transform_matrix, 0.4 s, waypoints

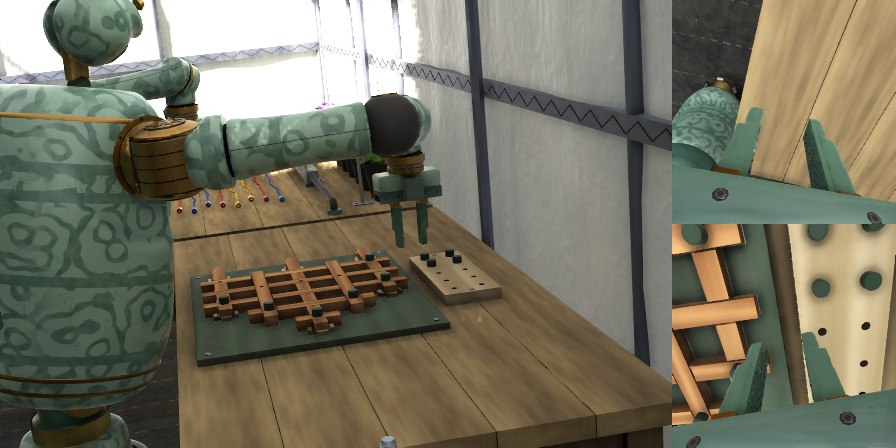R 558 -271 73, -1 0 -100, 86 -52 -1, 31. L 523 303 158, 0 0 -100, 85 -53 0, 37. Base. Camera -740 -1434 515, 68 70 -23, 70 -71 -10
right matrix: 0.517 0.856 -0.007 0.558 0.856 -0.517 0.003 -0.271 -0.001 -0.008 -1.000 0.073; gripper: 0.031
left matrix: 0.528 0.849 0.004 0.523 0.849 -0.528 0.004 0.303 0.006 0.001 -1.000 0.158; gripper: 0.037
base: 0.000 0.000 0.000

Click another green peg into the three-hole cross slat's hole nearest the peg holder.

right matrix: 0.517 0.856 0.003 0.610 0.856 -0.517 0.001 -0.266 0.003 0.002 -1.000 0.057
left matrix: 0.529 0.849 0.003 0.523 0.849 -0.529 0.003 0.303 0.005 0.001 -1.000 0.158
